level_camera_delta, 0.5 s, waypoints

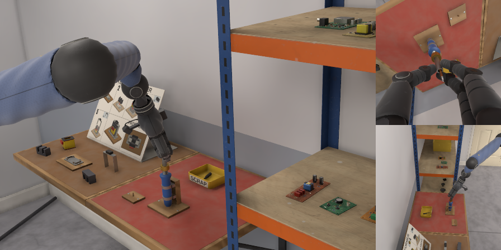R -112 604 1415, 23 93 30, -27 -24 93, 2, tips 0 -15 177, 15 13 179, -15 5 176. Base. Camera 800, -2 34 94, 100 7 0

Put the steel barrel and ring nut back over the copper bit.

R500503500500500500498t500506498i500489496m500500500 B500500500
